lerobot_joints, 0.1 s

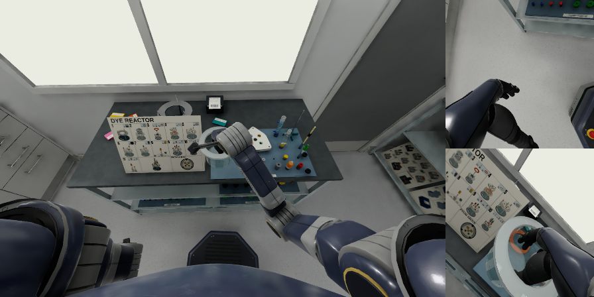R joints -18 27 -24 107 -5 -98 24, 438 31 1050, 0 0 -100, 96 29 0, 55, tips 13 24 125, 24 98 126, 6 90 127, -10 40 66, -22 39 60. L joints 96 17 -1 23 -6 -35 -33, 29 468 574, -38 -44 -81, -38 -72 57, 96, tips 15 12 123, 21 -106 124, 4 -106 125, -13 -107 122, -28 -104 102. Torso joints 700. Base. Camera 104 4 1550, 57 2 -82, 4 -100 0
{"right_j1.pos": -18.4, "right_j2.pos": 26.9, "right_j3.pos": -23.6, "right_j4.pos": 107.3, "right_j5.pos": -5.1, "right_j6.pos": -98.3, "right_j7.pos": 24.0, "right_grip.pos": 57, "right_thumb_x.pos": 12.8, "right_thumb_y.pos": 24.1, "right_thumb_z.pos": 125.3, "right_index_x.pos": 24.0, "right_index_y.pos": 98.0, "right_index_z.pos": 125.7, "right_middle_x.pos": 6.3, "right_middle_y.pos": 90.2, "right_middle_z.pos": 126.9, "right_ring_x.pos": -10.1, "right_ring_y.pos": 40.0, "right_ring_z.pos": 66.3, "right_little_x.pos": -21.7, "right_little_y.pos": 39.0, "right_little_z.pos": 59.6, "left_j1.pos": 96.3, "left_j2.pos": 17.1, "left_j3.pos": -0.7, "left_j4.pos": 22.5, "left_j5.pos": -6.4, "left_j6.pos": -34.5, "left_j7.pos": -32.7, "left_grip.pos": 100, "left_thumb_x.pos": 15.1, "left_thumb_y.pos": 12.0, "left_thumb_z.pos": 123.1, "left_index_x.pos": 21.1, "left_index_y.pos": -105.7, "left_index_z.pos": 124.2, "left_middle_x.pos": 4.0, "left_middle_y.pos": -106.2, "left_middle_z.pos": 125.3, "left_ring_x.pos": -12.5, "left_ring_y.pos": -106.9, "left_ring_z.pos": 121.5, "left_little_x.pos": -28.1, "left_little_y.pos": -104.4, "left_little_z.pos": 102.2, "t1.pos": 699.7, "forward.pos": 0.0, "left.pos": 0.0, "turn_left.pos": 0.0}

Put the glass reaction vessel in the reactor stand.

{"right_j1.pos": -18.4, "right_j2.pos": 26.9, "right_j3.pos": -23.7, "right_j4.pos": 107.6, "right_j5.pos": -5.2, "right_j6.pos": -98.4, "right_j7.pos": 24.0, "right_grip.pos": 100, "right_thumb_x.pos": 16.9, "right_thumb_y.pos": -15.1, "right_thumb_z.pos": 120.1, "right_index_x.pos": 23.9, "right_index_y.pos": 98.1, "right_index_z.pos": 125.7, "right_middle_x.pos": 4.4, "right_middle_y.pos": 120.3, "right_middle_z.pos": 117.0, "right_ring_x.pos": -9.7, "right_ring_y.pos": 40.0, "right_ring_z.pos": 66.3, "right_little_x.pos": -21.2, "right_little_y.pos": 39.0, "right_little_z.pos": 59.4, "left_j1.pos": 96.4, "left_j2.pos": 17.2, "left_j3.pos": -0.7, "left_j4.pos": 22.3, "left_j5.pos": -6.4, "left_j6.pos": -34.3, "left_j7.pos": -32.8, "left_grip.pos": 100, "left_thumb_x.pos": 15.1, "left_thumb_y.pos": 12.0, "left_thumb_z.pos": 123.1, "left_index_x.pos": 21.1, "left_index_y.pos": -105.7, "left_index_z.pos": 124.2, "left_middle_x.pos": 4.0, "left_middle_y.pos": -106.2, "left_middle_z.pos": 125.3, "left_ring_x.pos": -12.5, "left_ring_y.pos": -106.9, "left_ring_z.pos": 121.5, "left_little_x.pos": -28.1, "left_little_y.pos": -104.4, "left_little_z.pos": 102.2, "t1.pos": 699.9, "forward.pos": 1.9, "left.pos": -1.1, "turn_left.pos": 0.5}
